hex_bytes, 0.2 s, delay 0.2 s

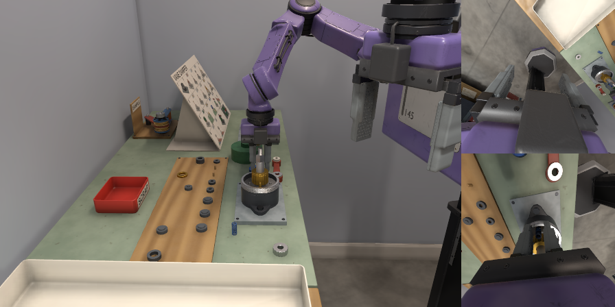R 65 417 858, 0 100 0, 100 0 -6, 25. L 190 167 396, 0 100 0, -51 0 86, 94. Base. Camera 500, -1 41 91, 100 3 0

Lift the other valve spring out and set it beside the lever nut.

8007FD7F7800800800FFF800800800800800800000800800800
